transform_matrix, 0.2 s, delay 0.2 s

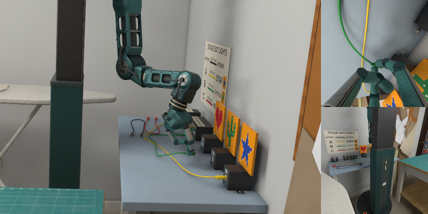R 294 -232 52, 35 -7 -94, 92 -19 35, 18, tips 0 29 104, 10 6 150, -10 6 150. Base. Camera -56 -1554 491, 18 96 -21, 98 -17 7
matrix: 0.201 0.917 0.345 0.294 0.980 -0.188 -0.072 -0.232 -0.001 0.353 -0.936 0.052; gripper: 0.018; thumb: 0.000 0.029 0.104; index: 0.010 0.006 0.150; middle: -0.010 0.006 0.150
base: 0.000 0.000 0.000

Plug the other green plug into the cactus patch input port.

matrix: 0.059 0.933 0.355 0.324 0.998 -0.055 -0.022 -0.215 -0.001 0.356 -0.935 0.043; gripper: 0.003; index: -0.006 -0.003 0.139; middle: 0.005 -0.003 0.139
